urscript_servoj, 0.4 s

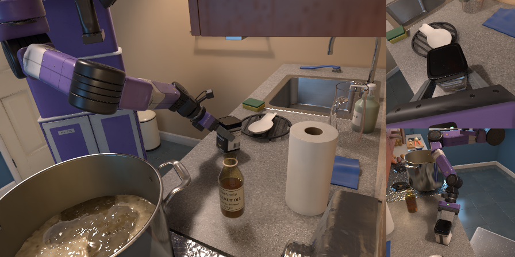R joints -28 88 -118 117 29 -44 -106, 351 570 73, -14 66 -74, 98 21 0, 73. Torso joints 540. Camera 1233 298 588, -87 15 -46, 22 97 -10
servoj([-0.4852, 1.5285, -2.0616, 2.0447, 0.5008, -0.7692, -1.8467])
rq_move(85)
set_torso([0.540])

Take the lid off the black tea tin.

servoj([-0.5442, 1.5996, -2.0836, 2.0129, 0.6629, -0.7514, -1.8830])
rq_move(27)
